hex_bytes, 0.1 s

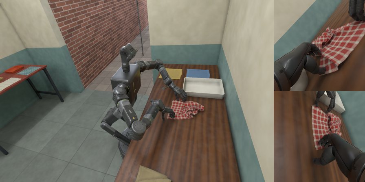R 135 968 910, -1 99 -11, 86 7 50, 59, tips 15 10 124, 20 83 125, 4 84 125, -12 85 122, -27 86 109. L 302 958 1112, 28 93 -22, -56 34 75, 60, tips 15 -9 124, 21 -84 125, 4 -84 125, -13 -85 122, -28 -86 109. Base. Camera 986, -8 58 81, 99 13 0

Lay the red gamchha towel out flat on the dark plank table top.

800800800800800800623800800800800800800800800800800800800800800800800800800800800800387800800800800800800800800800800800800800800800800800800
